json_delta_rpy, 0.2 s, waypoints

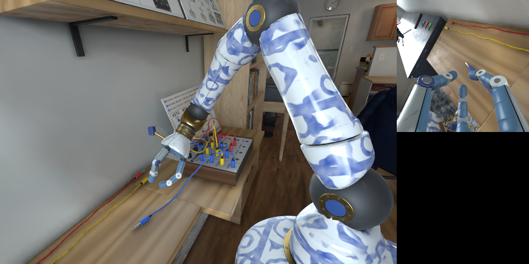R 489 50 121, 13 74 -65, 15 -67 -73, 26, tips 0 -21 147, 18 11 147, -18 10 147. Base. Camera 120 356 459, 53 -76 -39, -83 -56 -4

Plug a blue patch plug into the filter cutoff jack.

{"arm": {"position": {"x": 5.2, "y": 6.6, "z": -34.3}, "rotation": {"roll": -1.9, "pitch": 7.9, "yaw": -11.1}, "thumb": {"thumb_x": 0.0, "thumb_y": 0.1, "thumb_z": -0.8}, "index": {"index_x": -0.5, "index_y": -0.3, "index_z": -0.7}, "middle": {"middle_x": 0.4, "middle_y": 0.2, "middle_z": -0.5}}, "base": {"forward": 0.1, "left": 0.0, "turn_left": 0.0}}
